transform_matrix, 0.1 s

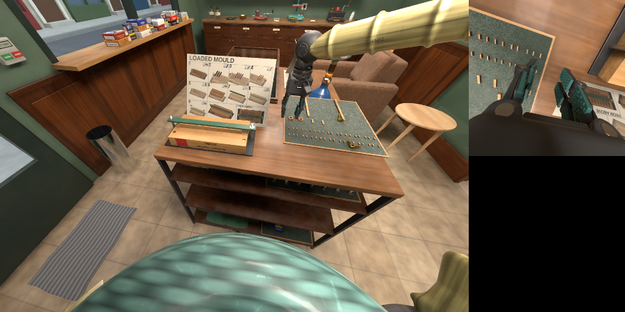R 741 -150 123, 0 0 -100, 7 100 0, 44. Camera 128 9 492, 66 9 -74, 13 -99 0
matrix: -0.997 0.072 0.001 0.741 0.072 0.997 -0.001 -0.150 -0.001 -0.001 -1.000 0.123; gripper: 0.044

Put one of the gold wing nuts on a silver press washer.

matrix: -0.997 0.072 0.004 0.770 0.072 0.997 -0.008 -0.208 -0.005 -0.008 -1.000 0.105
